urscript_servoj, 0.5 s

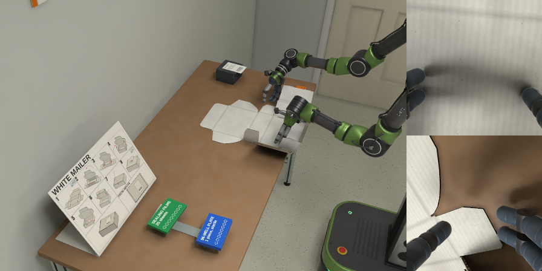R joints 12 30 53 63 -75 90, 687 -201 819, 16 34 -93, -40 -84 -37, 46, tips 0 -32 146, 12 31 147, -12 31 147. L joints -17 8 88 34 -73 97, 553 29 801, 26 3 -96, -1 -100 -3, 99, tips 0 58 145, 12 -57 146, -12 -58 146. Torso joints 646. Base. Camera 285 1591 2063, 30 -71 -63, -92 -39 0
servoj([0.2094, 0.5176, 0.9261, 1.0982, -1.3012, 1.5677]) # right
rq_move(162) # right
set_thumb([0.000, -0.032, 0.146]) # right
set_index([0.012, 0.031, 0.147]) # right
set_middle([-0.012, 0.031, 0.147]) # right
servoj([-0.2990, 0.1369, 1.5344, 0.5952, -1.2710, 1.6992]) # left
rq_move(55) # left
set_thumb([0.000, 0.058, 0.145]) # left
set_index([0.012, -0.057, 0.146]) # left
set_middle([-0.012, -0.058, 0.146]) # left
set_torso([0.646])
set_base([0.000, 0.000, 0.0000])

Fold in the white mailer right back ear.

servoj([0.1769, 0.5234, 0.8783, 1.1098, -1.2539, 1.5447]) # right
set_index([0.012, 0.030, 0.146]) # right
servoj([-0.3085, 0.1413, 1.5117, 0.5736, -1.2621, 1.7026]) # left
set_thumb([0.000, 0.060, 0.145]) # left
set_middle([-0.012, -0.055, 0.147]) # left
set_base([0.000, 0.000, -0.0002])
